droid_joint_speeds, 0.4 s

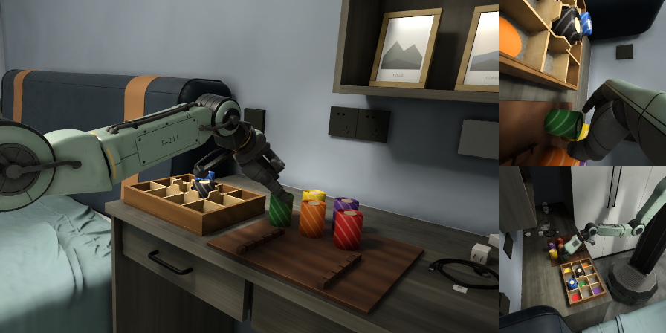R joints 26 19 86 5 -48 -66, 707 -315 85, 27 -67 -69, 93 38 0, 44, tips 19 13 149, 19 99 150, 8 52 89, -14 48 79. Torso joints 626. Camera -85 -465 311, 94 27 -21, 29 -96 6

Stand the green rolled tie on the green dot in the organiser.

[0.00, -0.01, -0.06, 0.01, 0.07, -0.01, 0.72, 0.000, 0.018, 0.000, 0.000, -0.017, 0.000, 0.000, 0.000, 0.000, 0.000, 0.000, 0.000, 0.000]
